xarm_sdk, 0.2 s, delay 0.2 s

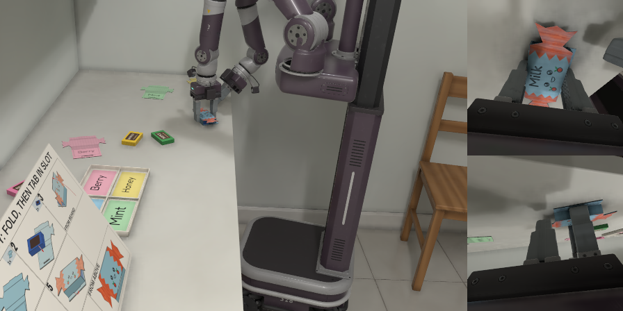R 366 -1 44, 54 46 -70, -64 77 1, 0. L 377 82 16, -1 -1 -100, -76 -65 2, 50. Base. Camera -63 1649 712, 18 -87 -46, -97 -24 7
right.set_servo_cartesian([366.4, -1.3, 44.3, 179.5, 45.4, -140.4])
right.set_gripper_position(0)
left.set_servo_cartesian([376.8, 82.1, 15.8, 179.1, 0.0, -49.5])
left.set_gripper_position(452)
base.move(0.0, 0.0, 0.0)

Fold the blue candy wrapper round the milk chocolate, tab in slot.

right.set_servo_cartesian([366.6, -1.3, 44.3, 179.5, 45.4, -140.4])
left.set_servo_cartesian([374.6, 80.8, 16.3, 175.9, 0.3, -49.6])
left.set_gripper_position(443)
